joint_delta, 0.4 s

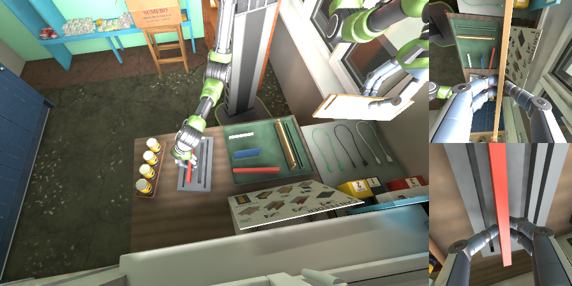R joints 42 19 76 -28 -77 -101, 478 -611 858, 23 5 -97, 41 90 15, 10, tips 0 -10 143, 12 17 147, -12 18 148. L joints -26 65 77 4 -94 -162, 693 -130 1348, 2 -29 -96, 96 -26 10, 3, tips 0 11 145, 12 -9 146, -12 -9 146. Torso joints 697. Base. Camera 825 -587 1734, -42 14 -90, 39 92 -4

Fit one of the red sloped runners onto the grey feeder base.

R504491495503524509490t500515493i500486495m500486496 L500500500500500500497t500490496i500510496m500510496 B500500500
